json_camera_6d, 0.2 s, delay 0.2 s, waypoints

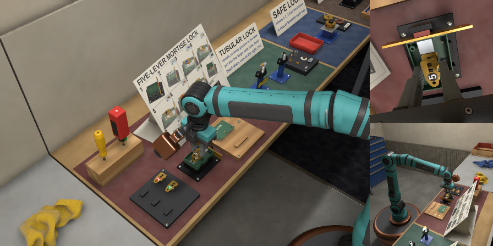R 45 91 1247, 2 71 70, 75 45 -48, 24. Base. Camera 1014, -3 -71 -70
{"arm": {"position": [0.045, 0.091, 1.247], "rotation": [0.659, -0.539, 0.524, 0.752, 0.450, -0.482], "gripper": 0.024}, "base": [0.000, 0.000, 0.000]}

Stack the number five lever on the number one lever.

{"arm": {"position": [0.046, 0.097, 1.255], "rotation": [0.660, -0.542, 0.520, 0.751, 0.448, -0.486], "gripper": 0.018}, "base": [0.001, 0.000, 0.000]}
